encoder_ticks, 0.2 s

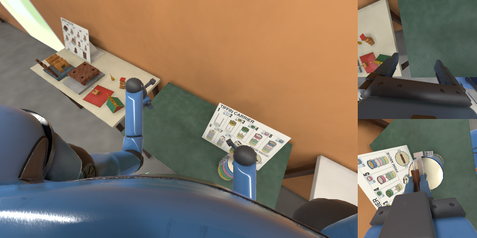R joints -7 -25 138 -22 -104 127, 303 -270 258, 16 -34 -92, -77 55 -34, 17. L joints 10 11 110 0 -100 126, 547 301 294, 35 7 -93, -64 -72 -29, 94. Torso joints 817. Base. Camera 96 12 965, 48 10 -87, 20 -98 0
1970,1765,3614,1798,861,3494,17,2165,2170,3303,2046,908,3484,94,817,0,0,2048

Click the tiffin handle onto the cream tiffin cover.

1972,1766,3611,1799,862,3493,40,2165,2169,3301,2046,910,3484,94,817,0,0,2048
